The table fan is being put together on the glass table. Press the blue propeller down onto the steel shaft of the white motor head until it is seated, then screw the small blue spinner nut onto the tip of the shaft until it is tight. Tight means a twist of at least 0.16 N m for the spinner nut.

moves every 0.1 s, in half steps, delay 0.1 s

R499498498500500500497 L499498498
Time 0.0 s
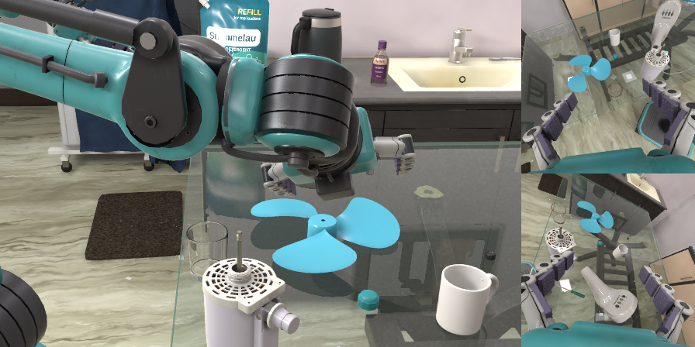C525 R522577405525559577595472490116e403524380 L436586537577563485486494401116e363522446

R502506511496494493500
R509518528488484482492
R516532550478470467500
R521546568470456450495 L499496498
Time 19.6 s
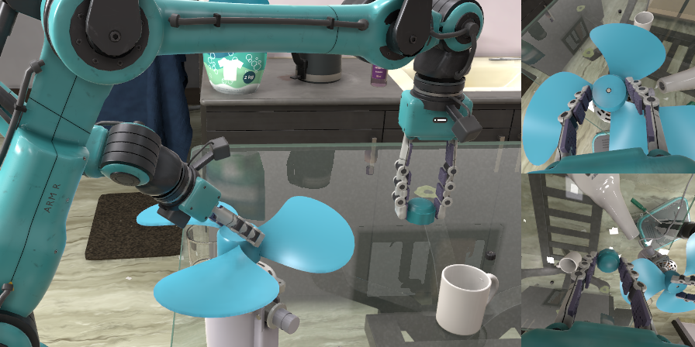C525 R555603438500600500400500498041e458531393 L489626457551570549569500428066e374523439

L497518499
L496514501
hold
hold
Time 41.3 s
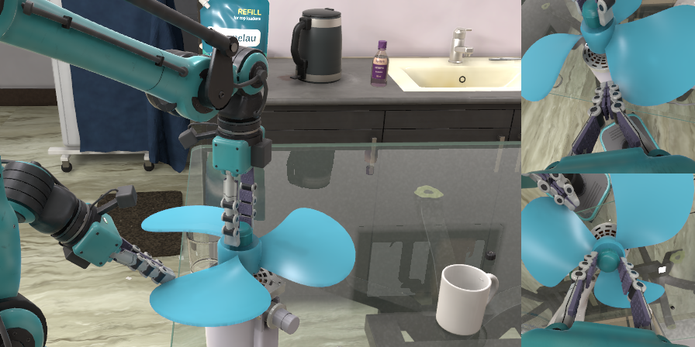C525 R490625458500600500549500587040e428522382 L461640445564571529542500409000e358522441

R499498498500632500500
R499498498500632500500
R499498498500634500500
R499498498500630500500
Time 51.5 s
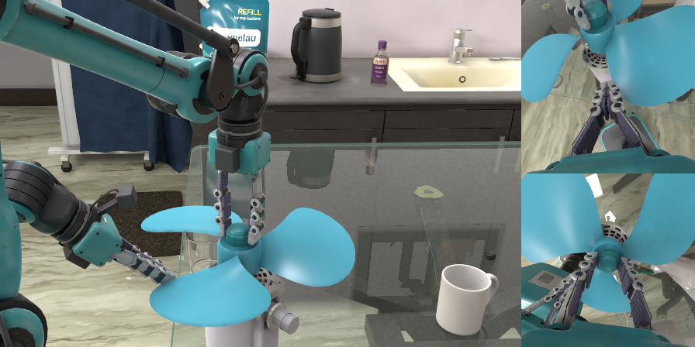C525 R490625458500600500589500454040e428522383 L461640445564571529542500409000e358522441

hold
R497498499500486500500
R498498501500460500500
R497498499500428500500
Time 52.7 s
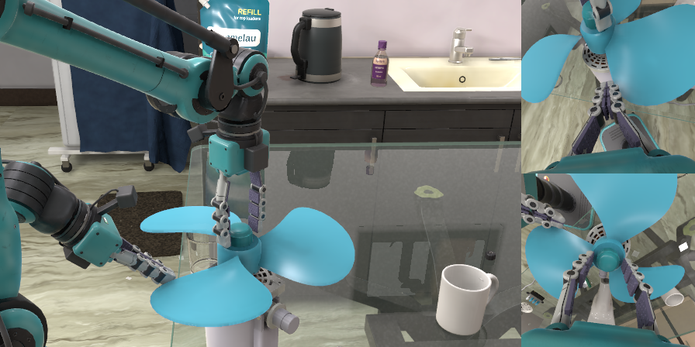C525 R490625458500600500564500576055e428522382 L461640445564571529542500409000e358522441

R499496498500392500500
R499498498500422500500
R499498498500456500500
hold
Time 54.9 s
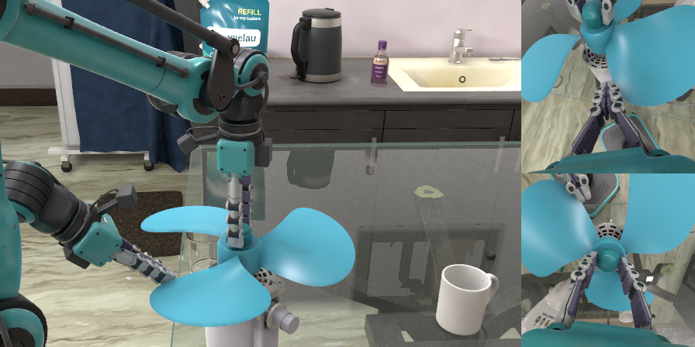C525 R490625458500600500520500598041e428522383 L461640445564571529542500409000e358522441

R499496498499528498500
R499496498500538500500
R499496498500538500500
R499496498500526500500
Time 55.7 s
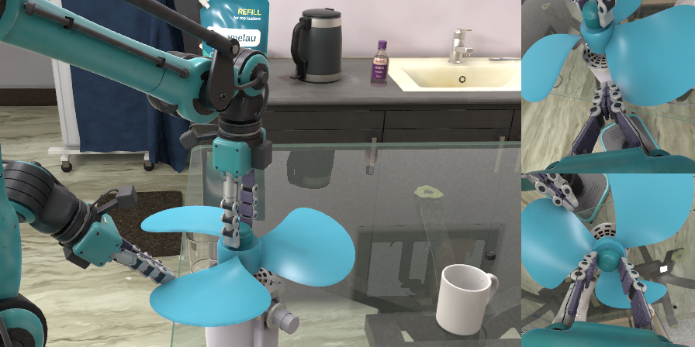C525 R490625458500600500543500590041e428522383 L461640445564571529542500409000e358522441

R497496499499514498500
R497496499499528498500
R499496498500538500500
R499496498500538500500
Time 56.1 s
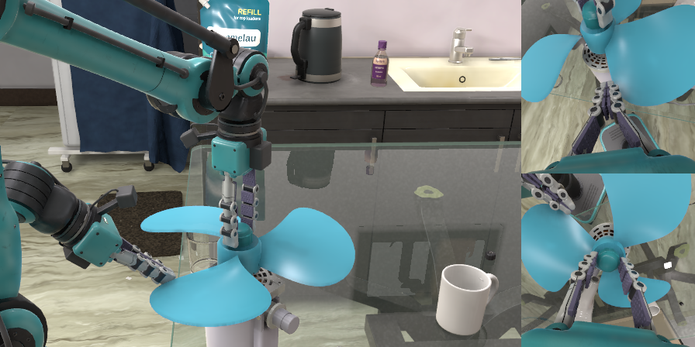C525 R490625458500600500551500586041e428522383 L461640445564571529542500409000e358522441

R499496498500528500500
hold
hold
hold
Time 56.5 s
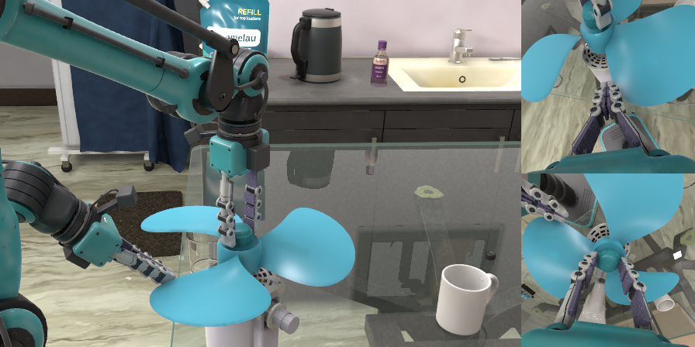C525 R490625458500600500564500577041e428522382 L461640445564571529542500409000e358522441

hold
R497496499499514498500
R497496499499526498500
R499496498500536500500
R499496498500538500500
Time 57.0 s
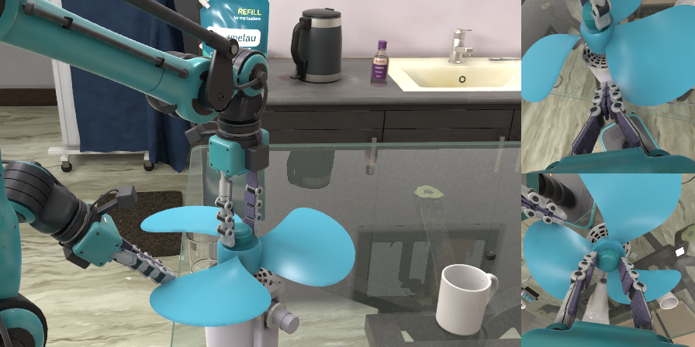C525 R490625458500600500569500573041e428522382 L461640445564571529542500409000e358522441

R499496498500528500500
hold
hold
hold
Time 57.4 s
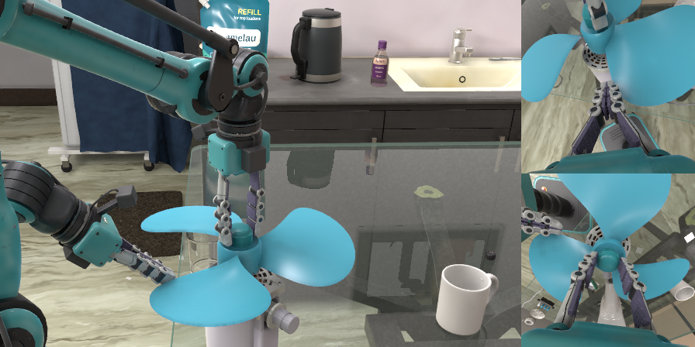C525 R490625458500600500580500560041e428522382 L461640445564571529542500409000e358522441

hold
R497496499500514500500
R497496499500528500500
R499496498500536500500
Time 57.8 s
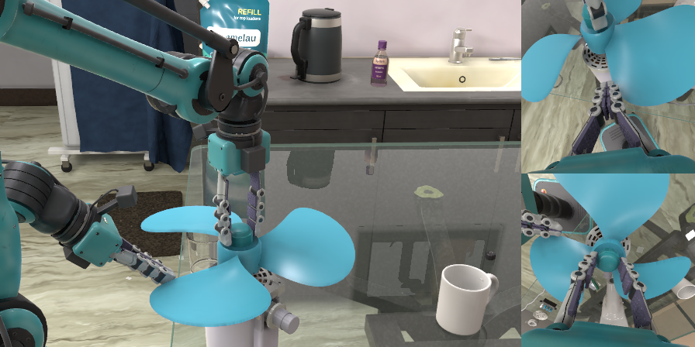C525 R490625458500600500583500556041e428522382 L461640445564571529542500409000e358522441

R500496500500538500500
R500496500500526500500
R499496498500514500500
hold
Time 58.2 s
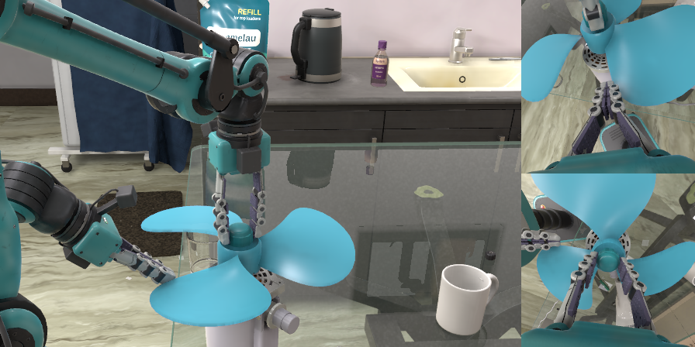C525 R490625458500600500592500540041e428522382 L461640445564571529542500409000e358522441

R497496499
hold
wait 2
R499496498500512500500
R499496498500520500500
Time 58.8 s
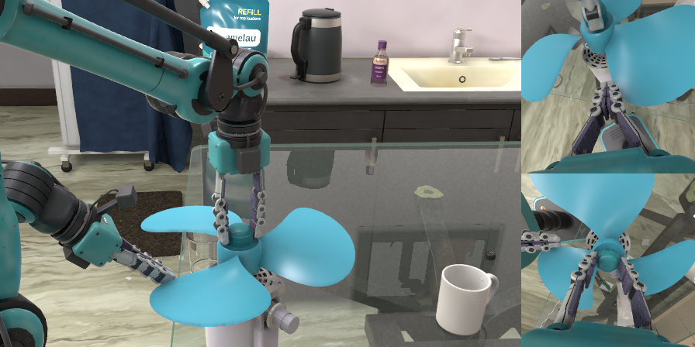C525 R490625458500600500592500538041e428522382 L461640445564571529542500409000e358522441

hold
R497496499500510500500
hold
hold
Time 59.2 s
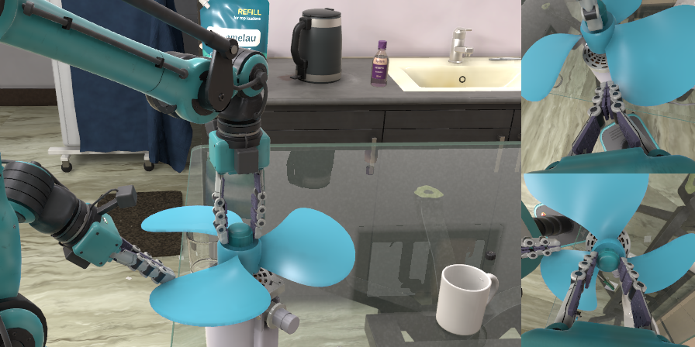C525 R490625458500600500595500531041e428522382 L460640445564571530542500409000e358522441

hold
R500496500500510500500
R500496500500520500500
hold
hold
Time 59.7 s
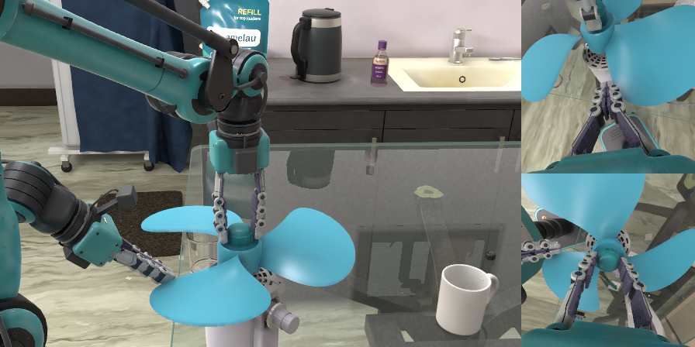C525 R490625458500600500597500525041e428522382 L461640445564571530542500409000e358522441

hold
R497496499500504500500
hold
hold
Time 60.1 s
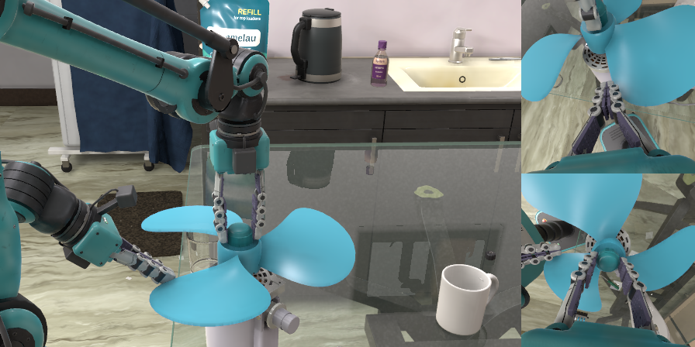C525 R490625458500600500598500522041e428522382 L461640445564571530542500409000e358522441

hold
R500496500500500500514 L497498502
R500492500500500500519 L496494505
R500474500 L493478504
R503448501500502500540 L489456502500500500510
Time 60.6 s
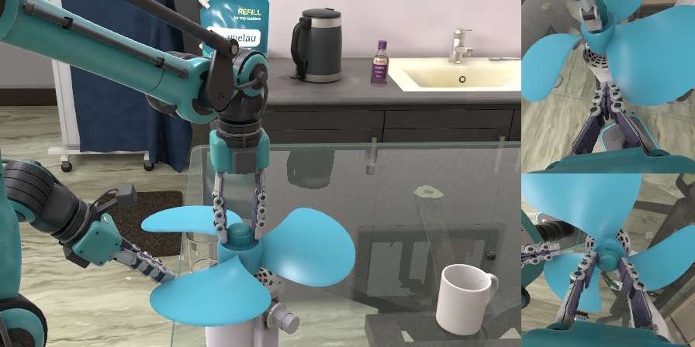C525 R491624458500600500598500522056e428522382 L461639446564571529542500409000e355522442

R509424503500502500528 L486432500500500500508
R520410508500500500535 L483416497502500499540
R530410514 L482406495501500497540
R534418516 L482402495501500497540
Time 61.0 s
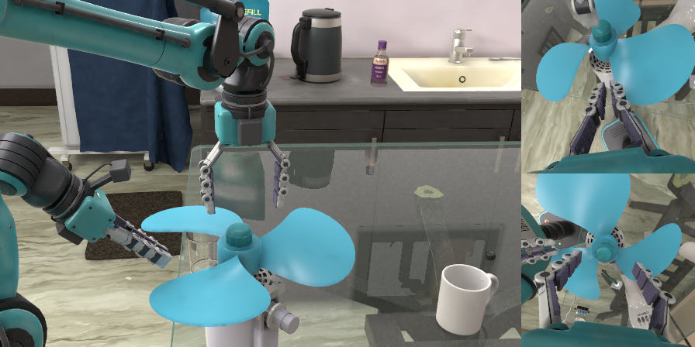C525 R493612459500600500598500522106e427522380 L458628446564571529542500409007e339525446

R525444510 L481408493501500497540
L481422493502500499540
L487448494502500499540
L492472495502500499540
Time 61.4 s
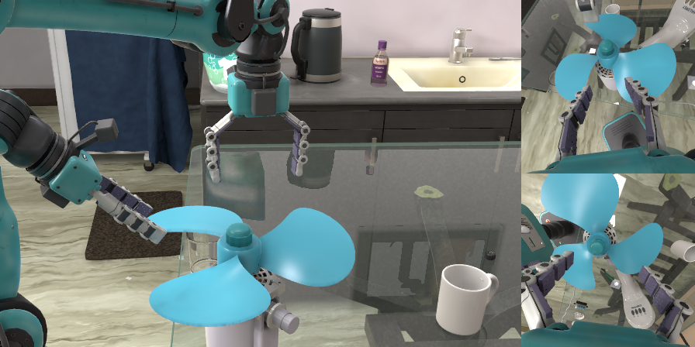C525 R497604461500600500598500522116e428522381 L455614445564571529542500409075e320533452

L496490498501500497528
R500498500 L499496498
hold
L499498498500500500500
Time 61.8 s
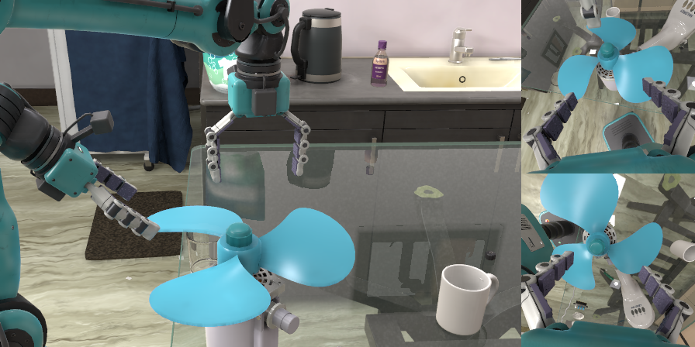C525 R497604461500600500598500522116e428522381 L455612445565570530542500409116e317535453

hold
hold
hold
hold
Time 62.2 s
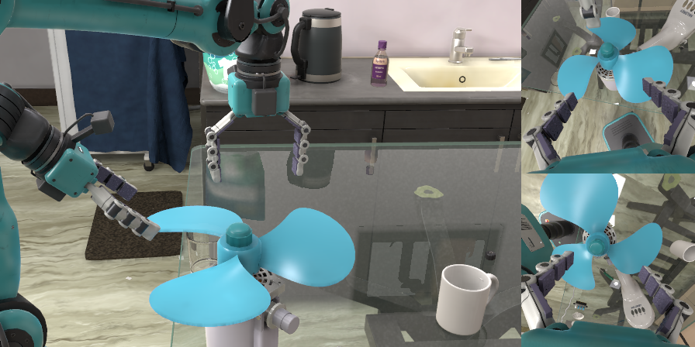C525 R497604461500600500598500522116e428522382 L455612445564571529542500409116e317535453

hold
hold
hold
hold
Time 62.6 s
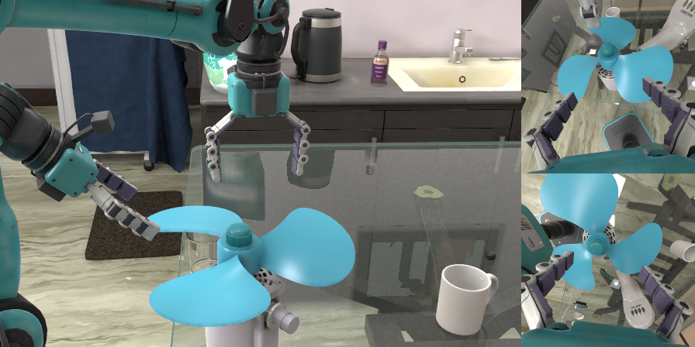C525 R497604461500600500598500522116e428522382 L455612445564571529542500409116e317535453

done
